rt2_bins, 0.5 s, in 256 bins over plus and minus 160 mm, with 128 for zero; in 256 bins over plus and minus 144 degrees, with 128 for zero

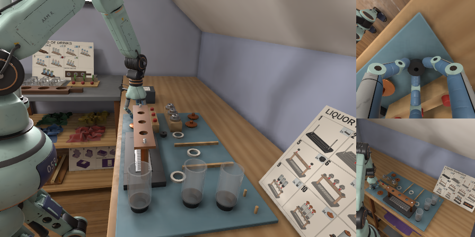R 352 322 31, 0 0 -100, 94 34 0, 26, tips 0 -20 147, 19 11 147, -18 11 147. Base. Camera 328 -634 449, 21 89 -41, 98 -20 7

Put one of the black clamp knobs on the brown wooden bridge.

0 129 116 171 128 128 131 236 128 129 127 126 127 127 130 127 127 128 128 128
